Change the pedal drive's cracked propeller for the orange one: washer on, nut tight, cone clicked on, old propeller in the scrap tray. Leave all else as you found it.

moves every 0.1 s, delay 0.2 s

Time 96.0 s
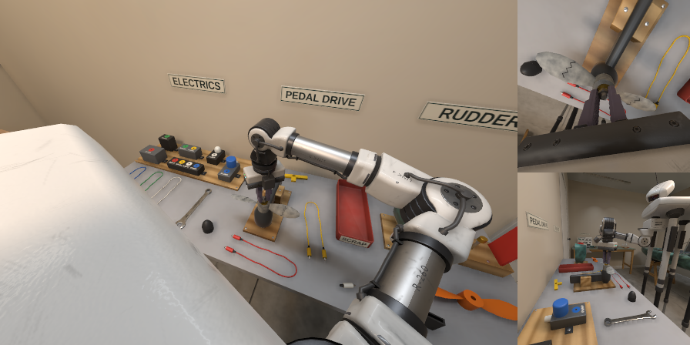C541 R503616351500600500590500543016e577565301

R501500501500447500500
R501500501500447500500
R501500501500446500500e500495499
R501500501500446500500
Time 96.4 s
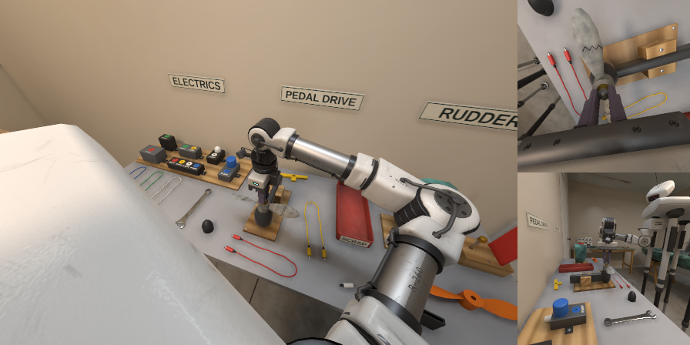C541 R503615351500600500532500595016e577570302

R501500501499447500500
R501500501499447500500
R501500501500447500500e500501500
R501500501500447500500e501489497
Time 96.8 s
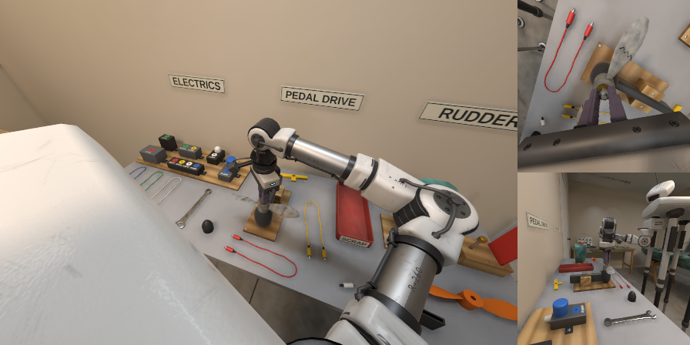C541 R502615351500600500453500588016e577570302

R501500502500446500500
R501500502500446500500
R501500502499447500500
R501500502500447500500
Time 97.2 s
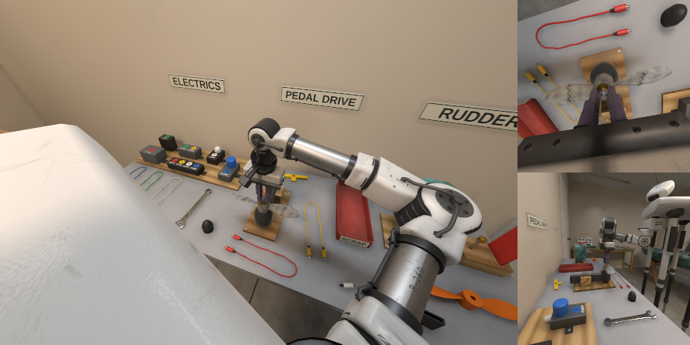C541 R503615351500600500404500527016e578569302

R501500502500450500510
R500500502500469500500
hold
hold
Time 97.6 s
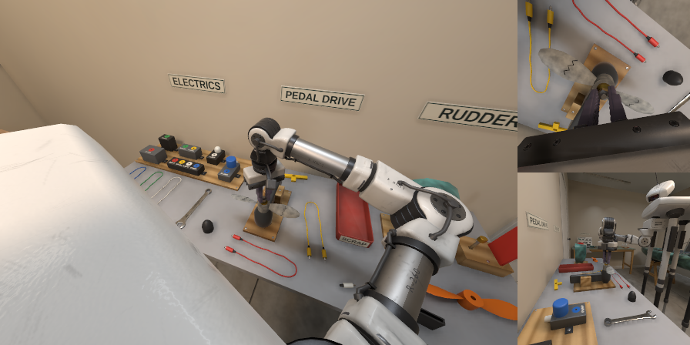C541 R503615351500600499411500455016e577573303

R500500500500504500500e500495499
R500500499500522500500e501478495
R501500500501542500500
R500500500501552500500
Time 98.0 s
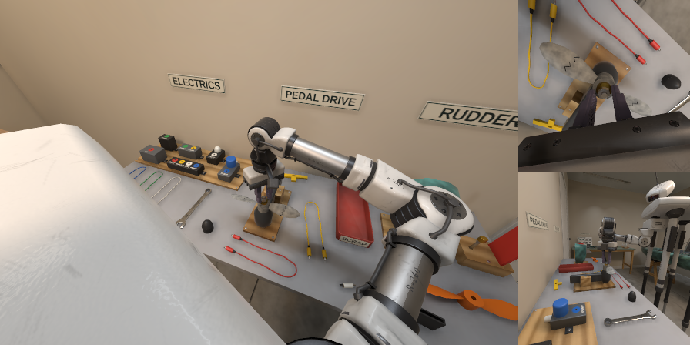C541 R503615352500600500410500457026e577572303

R500500500500553500500
R500500500500553500500
R500500500501553500500
R500500500501554500500
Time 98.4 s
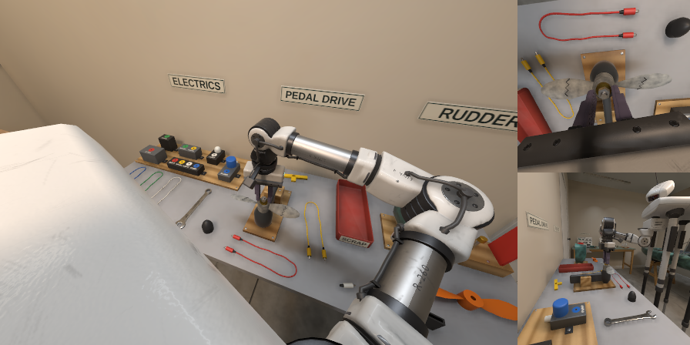C541 R503615352500600500405500532026e577564301

R500500500500554500500e499492498
R500500500500553500500
R500499500500553500500e499492498
R500499500500553500500
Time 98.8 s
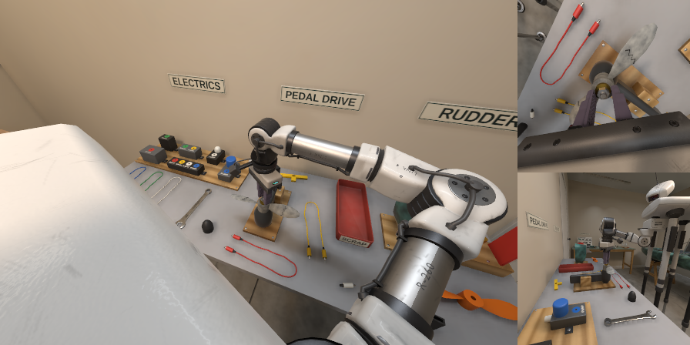C541 R503615352500600500458500591026e577559300

R500500500501553500500
R500500500501554499500
R500500500500554499500e498488497
R500500500500553500500e499494498
